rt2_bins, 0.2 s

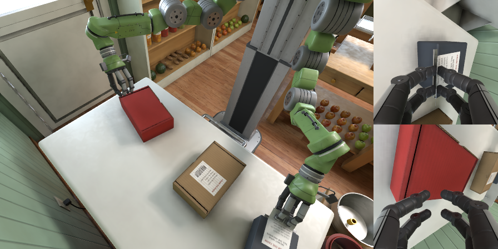R 662 -309 1017, 17 62 -76, -14 78 61, 16, tips 19 -16 147, 18 16 147, -18 16 146, -18 -16 147. L 651 434 981, 65 14 -74, 72 16 67, 0, tips 18 8 146, 18 -4 145, -18 -4 144, -18 8 145. Base. Camera 959 266 1623, -47 -36 -81, -66 75 5

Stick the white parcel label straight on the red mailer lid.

0 128 128 128 128 128 128 222 128 128 128 128 128 128 128 128 128 128 128 128 136 130 149 128 128 128 254 128 128 128 128 127 128 128 128 129 128 128 128 128 128 128
